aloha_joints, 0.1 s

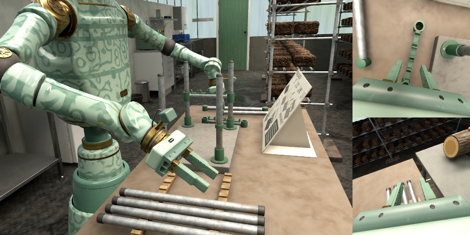R joints 39 68 -64 93 7 -36 -83, 562 -467 180, 85 -15 -50, -17 -99 0, 44. L joints 42 57 -60 88 -141 74 2, 473 388 85, 20 -2 -98, -10 -100 0, 47. Torso joints 402. Base. Camera 662 -987 483, -28 91 -30, 96 28 -4
[0.739, 1.003, -1.044, 1.530, -2.456, 1.289, 0.040, 0.43, 0.685, 1.182, -1.113, 1.621, 0.115, -0.635, -1.444, 0.40, 0.402, 0.000, 0.000, 0.000]

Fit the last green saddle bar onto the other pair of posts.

[0.734, 0.984, -1.046, 1.504, -2.460, 1.275, 0.038, 0.43, 0.685, 1.182, -1.113, 1.620, 0.116, -0.635, -1.445, 0.40, 0.402, 0.000, 0.000, 0.000]
